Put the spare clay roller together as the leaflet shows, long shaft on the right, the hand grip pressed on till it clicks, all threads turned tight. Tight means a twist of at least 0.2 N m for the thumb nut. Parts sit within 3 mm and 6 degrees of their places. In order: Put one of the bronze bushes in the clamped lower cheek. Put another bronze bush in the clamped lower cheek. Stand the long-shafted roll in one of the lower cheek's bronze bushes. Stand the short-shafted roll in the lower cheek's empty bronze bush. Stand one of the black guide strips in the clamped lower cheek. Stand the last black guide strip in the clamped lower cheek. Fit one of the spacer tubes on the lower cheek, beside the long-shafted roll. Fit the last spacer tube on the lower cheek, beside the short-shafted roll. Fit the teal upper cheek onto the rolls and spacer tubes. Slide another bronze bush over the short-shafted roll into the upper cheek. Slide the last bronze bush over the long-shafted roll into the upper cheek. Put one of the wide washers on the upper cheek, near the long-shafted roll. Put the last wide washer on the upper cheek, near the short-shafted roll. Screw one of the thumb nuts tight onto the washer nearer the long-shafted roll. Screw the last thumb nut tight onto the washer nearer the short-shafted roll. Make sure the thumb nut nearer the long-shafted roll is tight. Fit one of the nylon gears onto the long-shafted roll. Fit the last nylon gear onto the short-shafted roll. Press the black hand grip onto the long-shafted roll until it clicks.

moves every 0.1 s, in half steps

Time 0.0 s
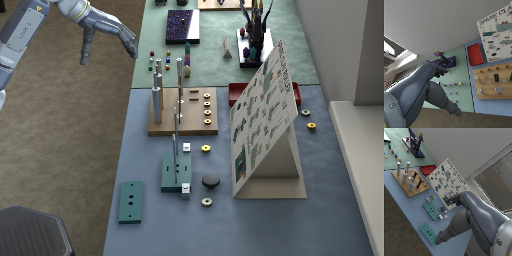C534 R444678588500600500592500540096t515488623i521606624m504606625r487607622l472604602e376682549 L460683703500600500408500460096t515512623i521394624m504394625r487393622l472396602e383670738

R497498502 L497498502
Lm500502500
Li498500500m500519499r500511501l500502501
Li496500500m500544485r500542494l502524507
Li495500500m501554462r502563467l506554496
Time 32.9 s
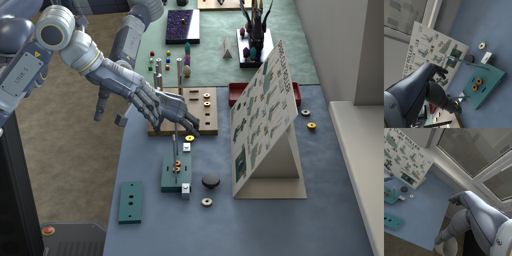C534 R462678522500600500600500499096t515488623i521606624m504606625r487607622l472604602e384682513 L483742601516591538404506526094t517510624i522397625m506405626r490459566l478461560e461676664

hold
hold
L498486504t499491501i501509500m500509499
L496468509t500489501i501512501m500512500
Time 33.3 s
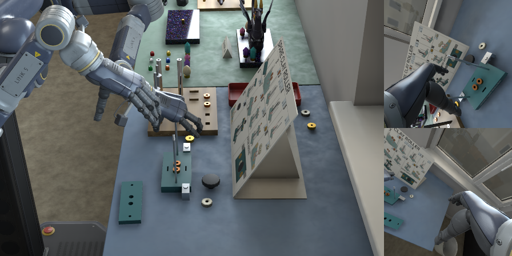C534 R462678522500600500600500499096t515488623i521606624m504606625r487607622l472604602e384682513 L483741601516591538404506526096t515510624i523398625m506397625r490459566l478461560e461675664

L491446524496500500500t500486501i500512500m500512500
L487432543490500504500t500488500i500511500m500513500e512458554
L482434567484500508500t500488500i500511500m500512500e517456588
L480446585476500510500t500488500i500511500m500512500e518470621
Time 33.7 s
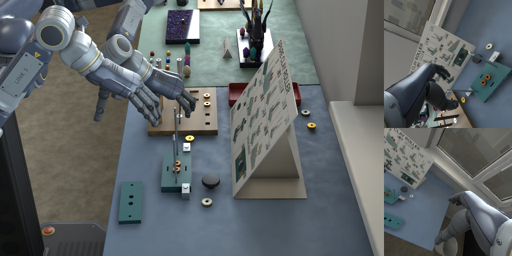C534 R462678522500600500600500499096t515488623i521606624m504606625r487607622l472604602e384683513 L481728609514594531404505526063t515493624i524415626m506415625r490459566l478461560e464667676

L476464595471500513500t500488500i500511500m500512500e511486641
R498498504 L472478599469502514500t500490500i500505500m500505500e499502651
L470486600469502514500t500498500i500505500m500505500e484514653
L467490600473500514500t500497500e469522648
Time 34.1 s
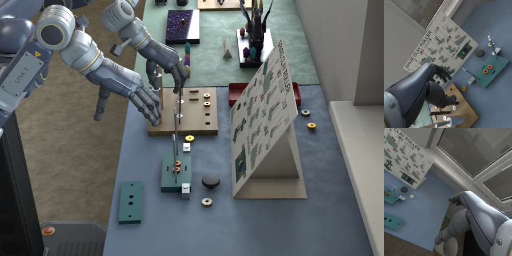C534 R462678522500600500600500499096t515488623i521606624m504606625r487607622l472604602e384683513 L475722629505600509404502526042t515481625i524424626m506424625r490459566l478461560e464667709

L464486597482500509500r500500499e456518628
L462482591491500505500t500492499i500505499m500504499r500500497l501500498e450508606
L469480575t500498500i500502500m500501500r500501500l501500500e453500580
L477486554t500501500i500499500r500500501
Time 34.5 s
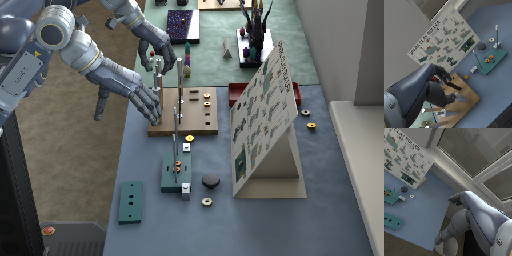C534 R462678522500600500600500499096t515488623i521606624m504606625r487607622l472604602e384683513 L468719648500600500404500526032t515476624i524429625m506428625r490460565l479461558e454669734

L487498532i500498500l500500501
L494510513
L498510504
hold
